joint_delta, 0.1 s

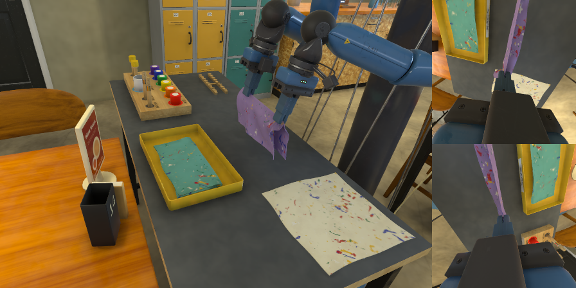R joints -23 -13 121 -6 -96 -66, 382 -111 173, 25 -1 -97, 97 -3 25, 2. L joints -31 -9 118 -7 -96 -62, 387 64 173, 25 -1 -97, -97 3 -25, 2. Torso joints 802. Base. Camera 821 586 509, -37 -75 -54, -91 41 5

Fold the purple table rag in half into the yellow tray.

R521522476499520478498 L508526472492514496500 B500500500
